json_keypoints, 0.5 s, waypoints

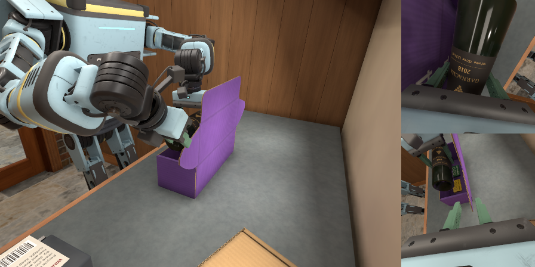R 558 -289 230, 0 72 -70, 100 -1 -1, 32. L 473 -68 162, 9 -1 -100, -100 -1 -9, 75. Base. Camera 805 -673 450, -41 82 -41, 89 46 3
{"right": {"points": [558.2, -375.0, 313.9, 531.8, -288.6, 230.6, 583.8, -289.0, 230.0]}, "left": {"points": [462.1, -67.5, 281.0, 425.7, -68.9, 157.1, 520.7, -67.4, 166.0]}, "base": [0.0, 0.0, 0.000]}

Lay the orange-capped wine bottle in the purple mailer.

{"right": {"points": [557.3, -375.3, 312.6, 531.0, -288.9, 229.4, 582.9, -289.4, 228.7]}, "left": {"points": [476.0, -68.0, 220.8, 440.2, -68.8, 98.6, 525.5, -68.2, 103.5]}, "base": [0.0, -0.2, 0.000]}
